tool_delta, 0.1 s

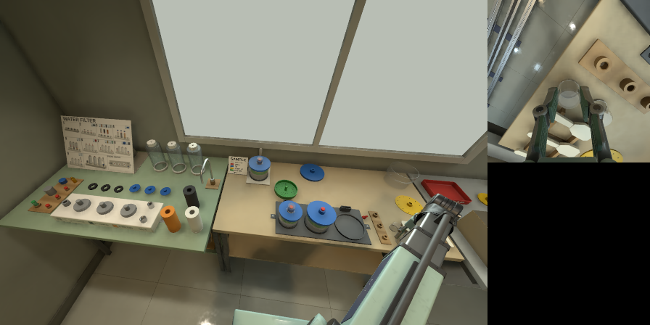R 664 771 373, 0 100 0, -54 0 84, 32. Base. Camera 801, 0 67 74, 100 0 0

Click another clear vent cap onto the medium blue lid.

R504504491500500497490 B500500500
